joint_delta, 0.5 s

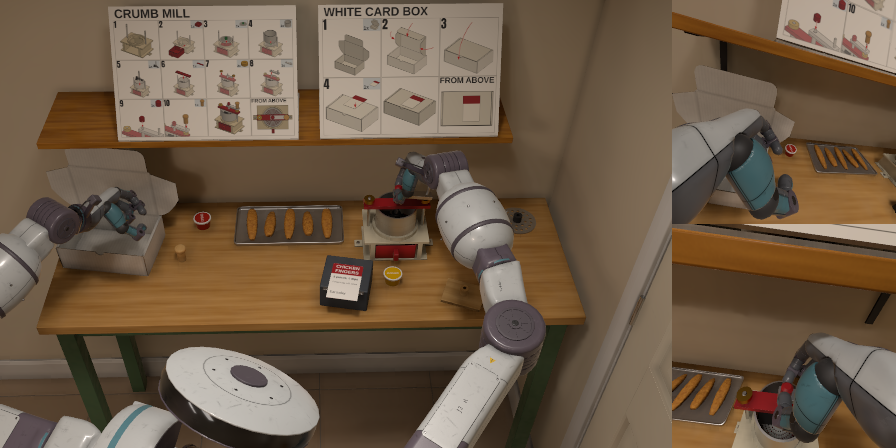R joints 135 24 -91 58 98 -51 33, 1031 -21 1028, -3 42 -91, 99 16 4, 6, tips 25 38 133, 27 73 135, 9 56 78. L joints 127 95 -79 110 92 -46 61, 703 523 1043, 35 -62 -71, -87 -50 0, 22, tips 24 -29 133, 25 -88 135, 9 -54 93. Torso joints 281. Base. Camera -400 -335 2303, 69 23 -69, 32 -95 1

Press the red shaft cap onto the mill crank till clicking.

R500500502500499498500494t501507497i502492496m500499501 L500500500500500500500501t500500500m500500500 B500500500
